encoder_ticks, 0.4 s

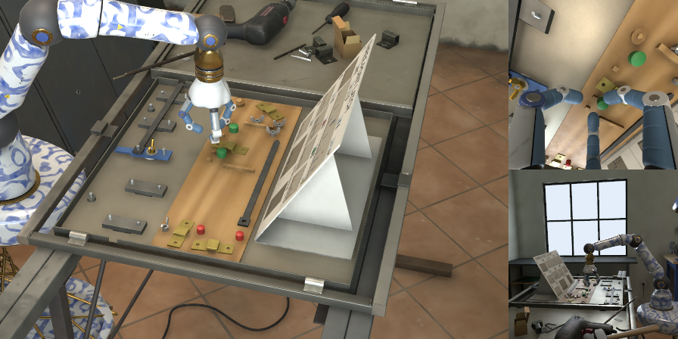R joints 12 26 34 81 -14 77 22, 535 100 951, -1 0 -100, 100 0 -1, 33, tips 0 -25 133, 21 13 133, -21 12 133. Torso joints 392. Base. Camera 1014 -1362 2024, -20 77 -61, 97 26 1
2185,2346,2435,2973,1887,2929,2300,33,0,-25,133,21,13,133,-21,12,133,392,0,0,2048

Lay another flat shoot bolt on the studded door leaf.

2150,2553,2383,2633,1820,3052,2202,33,0,-25,133,21,12,133,-21,13,132,392,0,0,2048
